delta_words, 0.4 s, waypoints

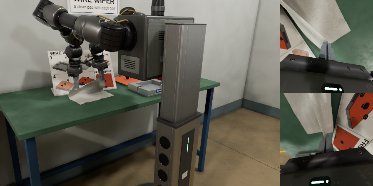R -241 380 1471, 12 99 12, -71 0 70, 2. L -374 397 1335, 1 100 2, -12 2 -99, 3. Base. Camera 481, 1 31 95, 100 -2 0

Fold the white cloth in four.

R right 43 down 45 near 36 tipright 1 close 2 L right 39 down 35 near 45 tipnear 1 cw 8 tipleft 1 close 1 B500500500
